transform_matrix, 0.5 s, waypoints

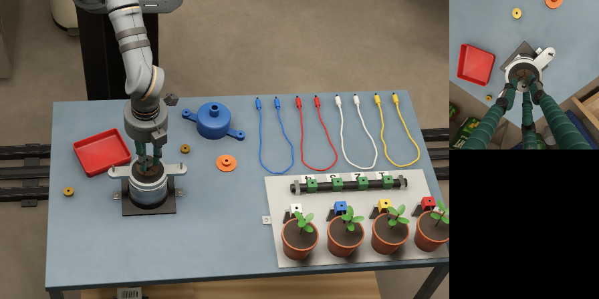R 628 88 159, 0 0 -100, 2 100 0, 27. Camera 1650 99 1634, -58 10 -81, 7 99 7
matrix: -1.000 0.023 0.001 0.628 0.023 1.000 0.005 0.088 -0.001 0.005 -1.000 0.159; gripper: 0.027

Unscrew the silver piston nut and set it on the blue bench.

matrix: -0.384 -0.923 0.006 0.628 -0.923 0.384 0.005 0.089 -0.007 -0.004 -1.000 0.160; gripper: 0.019
